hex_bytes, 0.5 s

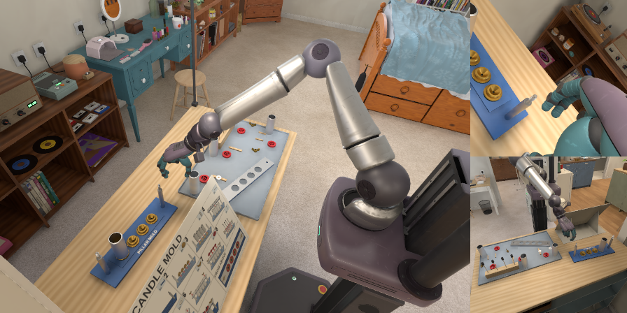R -145 713 633, 0 100 0, -100 0 -1, 53, tips 14 13 124, 24 81 126, 6 81 125, -10 40 66, -22 39 59. Base. Camera 891, 5 70 72, 100 -8 0

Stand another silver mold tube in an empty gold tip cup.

55861D93D7F28028B9716800800800800800800800800800800800800800800800800800800
